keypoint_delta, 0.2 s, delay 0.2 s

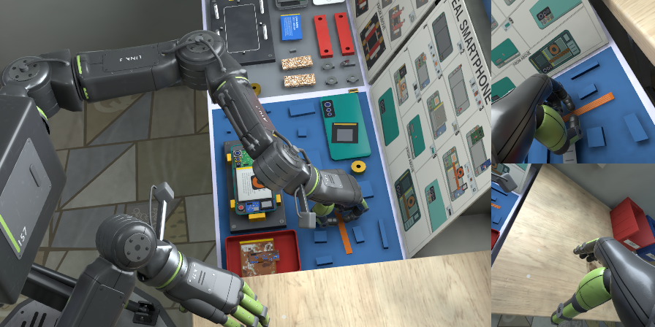R -136 1089 565, 0 100 0, 98 0 -21, 96, tips 15 -12 123, 21 106 124, 4 106 125, -13 107 122, -28 104 102. L 57 1267 830, 0 100 -1, -97 0 -26, 0, tips 18 -35 106, 18 -57 108, 6 -43 69, -10 -40 61, -21 -40 55. Base. Camera 1264, -7 79 61, 100 9 0

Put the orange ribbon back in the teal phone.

R500500500500500500500500500 L500498500504500501495500498t500497499i500503499m500500498r500499498l500499499 B500500500
